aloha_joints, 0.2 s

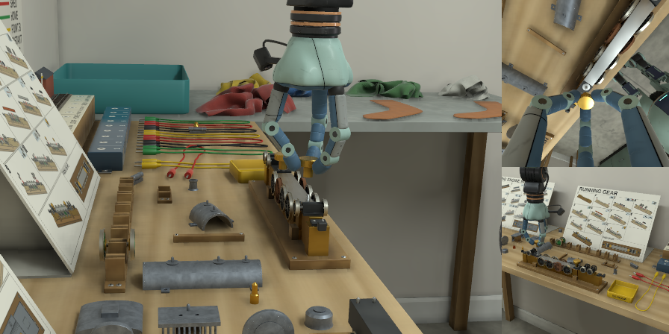R joints -28 14 116 -6 43 -166, 362 195 112, 0 0 -100, -95 -31 0, 20, tips 0 -17 146, 16 9 146, -15 9 146. Torso joints 272. Base. Camera 340 1053 304, 10 -97 -23, -99 -11 3
[-0.486, 0.247, 2.024, -0.102, 0.745, -2.901, 0.14, 0.000, -0.017, 0.146, 0.016, 0.009, 0.146, -0.015, 0.009, 0.146, 0.272, 0.000, 0.000, 0.000]

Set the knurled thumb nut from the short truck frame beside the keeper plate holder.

[-0.489, 0.238, 1.979, -0.098, 0.799, -2.686, 0.03, 0.000, -0.010, 0.143, 0.007, 0.004, 0.141, -0.006, 0.004, 0.142, 0.272, 0.000, 0.000, 0.000]
